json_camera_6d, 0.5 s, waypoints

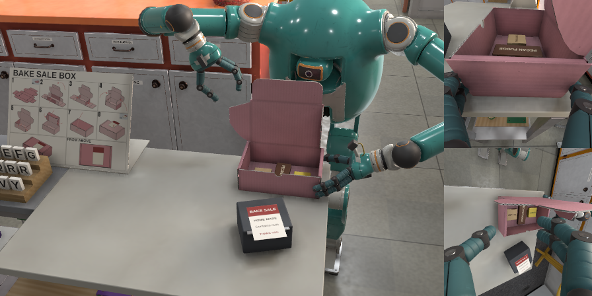R 13 -162 1300, 53 74 41, 84 -40 -36, 59, tips 0 -41 145, 12 35 146, -12 36 147. L 280 75 1323, -87 25 44, 25 -54 80, 126, tips 0 81 142, 12 -79 143, -12 -78 144. Base. Camera 1600, -5 -83 -55
{"right": {"position": [0.013, -0.162, 1.300], "rotation": [0.103, -0.540, 0.836, 0.842, -0.399, -0.362], "gripper": 0.059, "thumb": [0.000, -0.041, 0.145], "index": [0.012, 0.035, 0.146], "middle": [-0.012, 0.036, 0.147]}, "left": {"position": [0.280, 0.075, 1.323], "rotation": [-0.434, -0.803, -0.408, 0.250, -0.542, 0.802], "gripper": 0.126, "thumb": [0.000, 0.081, 0.142], "index": [0.012, -0.079, 0.143], "middle": [-0.012, -0.078, 0.144]}, "base": [0.000, 0.000, 0.000]}

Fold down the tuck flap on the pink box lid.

{"right": {"position": [0.042, -0.186, 1.290], "rotation": [-0.281, -0.235, 0.931, 0.666, -0.746, 0.012], "gripper": 0.056, "thumb": [0.000, -0.037, 0.146], "index": [0.012, 0.037, 0.146], "middle": [-0.012, 0.037, 0.146]}, "left": {"position": [0.281, 0.075, 1.323], "rotation": [-0.430, -0.803, -0.414, 0.249, -0.546, 0.800], "gripper": 0.126, "thumb": [0.000, 0.053, 0.150], "index": [0.012, -0.059, 0.149], "middle": [-0.012, -0.055, 0.151]}, "base": [0.000, 0.000, 0.000]}
